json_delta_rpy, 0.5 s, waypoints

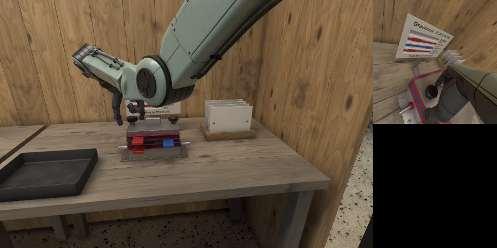R 619 -346 985, 0 0 -100, -49 -87 0, 45, tips 19 13 149, 19 102 150, 8 53 89, -13 48 79. Base. Camera 158 280 1261, 32 -87 -37, -94 -35 0

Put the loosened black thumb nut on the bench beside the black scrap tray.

{"arm": {"position": {"x": 5.8, "y": -6.6, "z": -0.7}, "rotation": {"roll": 0.0, "pitch": -0.1, "yaw": 0.1}, "grip": 0.26, "thumb": {"thumb_x": 0.6, "thumb_y": 12.6, "thumb_z": -1.0}, "index": {"index_x": 1.3, "index_y": -17.0, "index_z": -1.0}, "middle": {"middle_x": 0.0, "middle_y": 0.0, "middle_z": -0.9}, "ring": {"ring_x": 0.0, "ring_y": 0.3, "ring_z": -0.3}}, "base": {"forward": -0.2, "left": 0.0, "turn_left": 0.0}}
